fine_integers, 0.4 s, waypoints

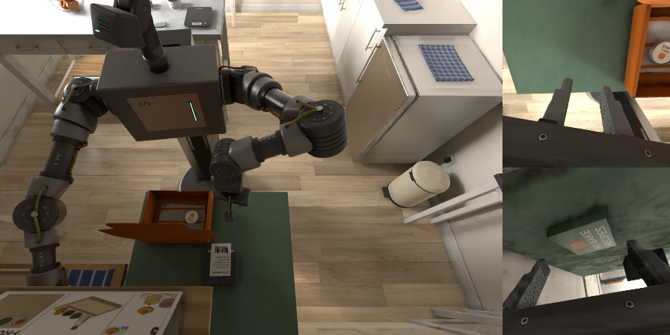R 712 -213 52, 10 71 -69, -99 14 0, 98. L 415 184 222, 0 0 -100, -36 -93 0, 35. Base. Camera 674 214 994, -45 5 -89, 11 99 0
71195,-21337,5178,-15995,18519,6863,9791,41504,18411,22189,-30847,5820,-1,3483,0,0,0

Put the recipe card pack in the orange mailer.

71155,-20163,4070,-15988,18523,6861,9791,41498,18384,22198,-30844,5813,-4,3483,-2,0,-1
